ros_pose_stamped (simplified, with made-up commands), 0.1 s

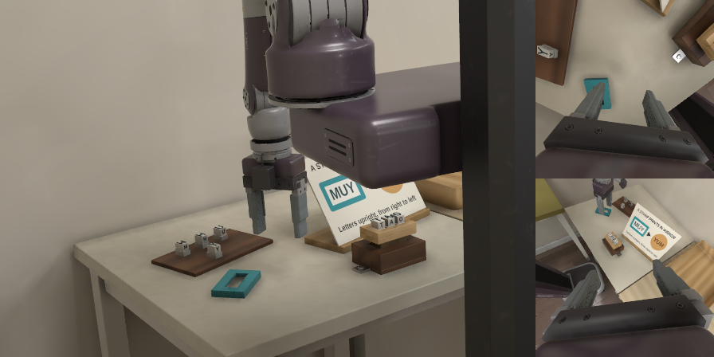R 306 -301 316, 36 64 -68, 93 -27 24, 94. L 404 128 91, -2 -1 -100, -77 -64 2, 68. Base. Camera -917 615 578, 91 -32 -27, -36 -93 -8
right_pose: {position: {x: 0.3056, y: -0.3010, z: 0.3159}, orientation: {x: -0.703, y: -0.589, z: -0.373, w: 0.141}}
right_gripper: {position: 0.0940}
left_pose: {position: {x: 0.4044, y: 0.1284, z: 0.0913}, orientation: {x: 0.906, y: -0.424, z: -0.005, w: 0.009}}
left_gripper: {position: 0.0676}
base: {forward: 0.0000, left: 0.0000, turn_left: 0.000}

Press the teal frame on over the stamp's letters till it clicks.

right_pose: {position: {x: 0.3062, y: -0.3009, z: 0.3157}, orientation: {x: -0.703, y: -0.589, z: -0.373, w: 0.140}}
left_pose: {position: {x: 0.4101, y: 0.1845, z: 0.0686}, orientation: {x: 0.931, y: -0.364, z: -0.007, w: 0.005}}
